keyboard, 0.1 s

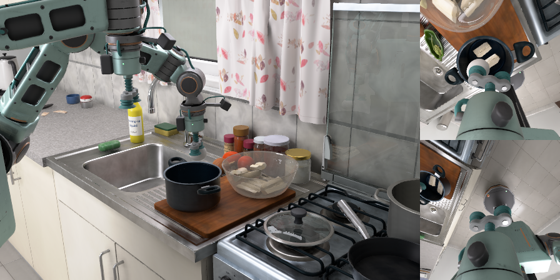R -162 220 879, 0 100 0, -7 0 -100, 40. L -48 432 1185, 4 100 1, -17 2 -98, 0. Camera 603, -1 32 95, 100 3 0

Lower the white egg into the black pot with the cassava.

L> a2 s4 e1
